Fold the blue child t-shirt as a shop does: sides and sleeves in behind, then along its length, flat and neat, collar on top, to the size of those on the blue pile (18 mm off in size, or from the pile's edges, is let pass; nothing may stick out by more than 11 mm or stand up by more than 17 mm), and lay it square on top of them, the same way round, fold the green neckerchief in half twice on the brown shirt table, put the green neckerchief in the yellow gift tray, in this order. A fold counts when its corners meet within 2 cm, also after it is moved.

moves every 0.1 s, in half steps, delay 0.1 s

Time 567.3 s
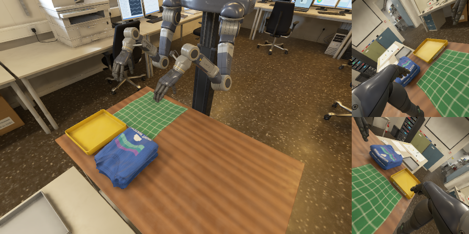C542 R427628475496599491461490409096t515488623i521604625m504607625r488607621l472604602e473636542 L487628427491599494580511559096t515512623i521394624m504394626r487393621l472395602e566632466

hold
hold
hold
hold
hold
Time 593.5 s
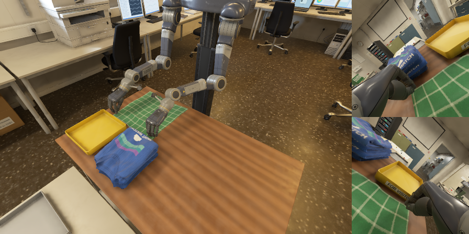C542 R410670446480594473444466425000t513544624i522550625m503550625r487549622l472551609e477639545 L467670403480594473556534576000t513456624i521450625m504448625r487451622l472448610e561637475

R513480518500500502500t501496500i500504500m500504500r500505500l500504500 L513480518498502502500t502507500i500494500m500496500r500494500l500494500
R520478527497500504500t501490500i500511500m500509500r500508500l500508500 L522478526t501513501i500489501m500491501r500490500l501492499
R528478539t501497500i499506500m500503499r500504500l500503500 L529478535498500502500t500506500i500496500m500497500r500495500l501496499e528516525
R537476548496500501500t501491500i499511500m500509500r500509500l500508500 L536476544495500503500t501508501i499493500m500493500r500491500l501493500
R540478553495500503500t501497500i500504500m500503500r500505500l501504500 L539478551495500503500t501503501i499497500m500497500r500496500
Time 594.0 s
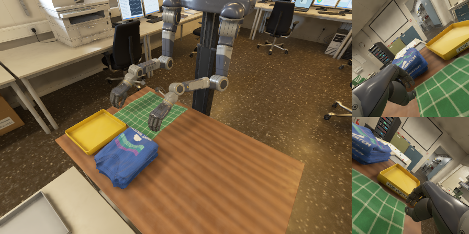C542 R417664454478593470444463426011t515534624i521560625m504560625r487560621l472562609e482643554 L473664411478593471555537575015t514468624i521438626m504439625r487438622l472437609e567641482

R544478558495500503500t500492500i500508500m500508500r500509500l501508500 L542478555495500503500t501506500i500494500m500493500r500493500l500492500
R545480560495502503500t500496500i500503500m500503500r500504500l500504500 L544478556495502503500t500503500i500497500m500497500r500498500l500496500
R547480560495502503500t500492500i500507500m500507500r500507500l500508500 L547482558495502503500t500506500i500494500m500494500r500494500l500494500
R549482560495500503500t500496500i500503500m500503500r500503500l500504500 L547484560493500503500t500503500i500497500m500498500r500498500l500498500
R547486560495500503500t500493500i500507500m500507500r500506500l500507500 L546486558493500503500t500506500i500494500m500494500r500494500l500494500
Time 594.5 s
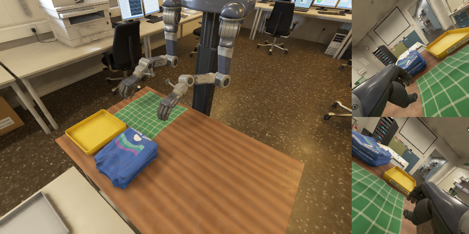C542 R429659470474591466445458428029t515525624i521569625m504569625r487570622l472572610e491647572 L485659426474591466555542572029t515475625i521431626m504431625r487430622l472428609e576646503

R546488558495500503500t500497500i500503500m500504500r500503500l500503500 L544488554495502503500t500503500i500498500m500498500r500498500l500498500
R541492551495500503500t500494500i500506500m501506500r500506500l500506500 L539492549495502503500t500507500i500494500m500494500r500494500l500494500
R537496546495500503500t500496500r500504500l500503500 L536494544495500503500t500503500i500498500m500497500r500497499l500498500
R534498542495502503500t500494500i500506500m500506500r500506500l500506500 L534498542495500503500t500506500i500494500m500493500r500493499l500493500
R532500540495502503500i500503500m500503500r500503500l500503500 L534500540495500503500t500502500i500498500m500497500r500498500l500497500
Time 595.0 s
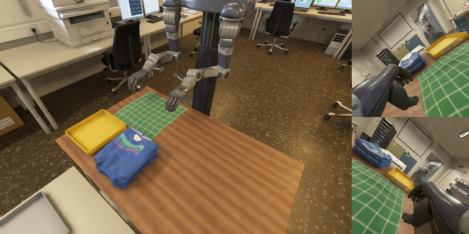C542 R439657484471588462446453430044t515518624i521576625m504577625r487577622l472579610e499645590 L495657439471588462554548570042t515482625i521425626m504424625r487424621l472422610e581644527

R531502537495500503500t500494500i500505500m500505500r500506500l500506500 L532502540495500503500t500506500i500493500m500494500r500494500l500494500
R530504539495500503500t500496500r500503500l500503500 L532504540495500503500t500503500i500497500m500498500r500498500l500498500
R532506540495500503500t500494500i500506500m500506500r500506500l501505500 L532506541497502504500t500507500i500493500m500494500r500494500l500494500e520468568
R532506540495502503500t500497500i500503500m500503500r500503500l500502500e522474554 L534506542497502504500t500503500i500498500m500498500r500497500l500498500
R533506538495502505500t500494500i500506500m500505500r500506500l500504499e526472551 L535506538495500505500t500507500i500494500m500494500r500493500l500494499
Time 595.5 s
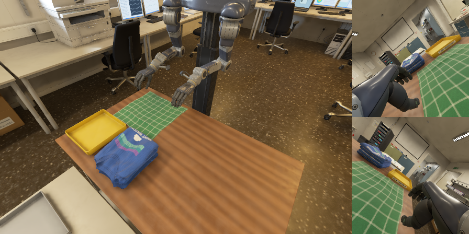C542 R447658494468585459447448433058t515510624i521583625m504584625r487584622l472586610e505639605 L504658450468585459553552567057t515489625i521417626m504417625r487417622l472414610e586636545

R531506537t500497500i500503500m500503500r500503500e538470542 L533506538495500503500t500504500i500497500m500497500r501497500l500497500
R529508535497500504500t501494500i500506500m500506500r500506500l500505499e547468534 L531508537495500503500t500506500i500494500m500493500r501494500l501496499
R528508531495500503500l500504499 L529508533495500503500r500496500l501498499
R519506519e547478508 L519506521l500497499
Rt500499500e540490490
